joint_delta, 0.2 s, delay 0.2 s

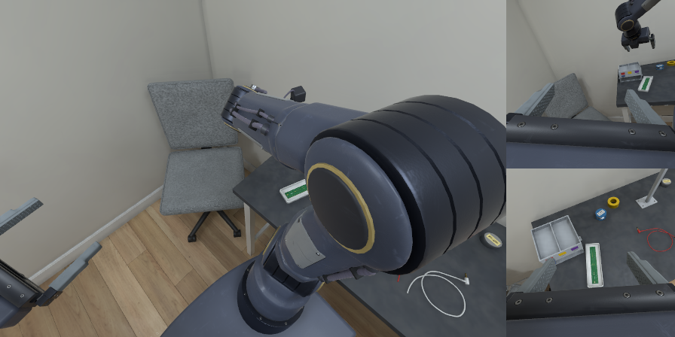R joints 75 -25 59 124 -46 71 108, 241 -418 1071, -21 -68 -71, -95 30 0, 110. L joints -14 -10 -22 133 74 64 33, 336 81 1151, 33 -94 -8, -88 -28 -37, 110. Torso joints 481. Camera 26 -50 1488, 45 -41 -79, -68 -74 0

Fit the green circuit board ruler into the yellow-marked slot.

R497497494496503502492500 L501496503497497500509500 T485
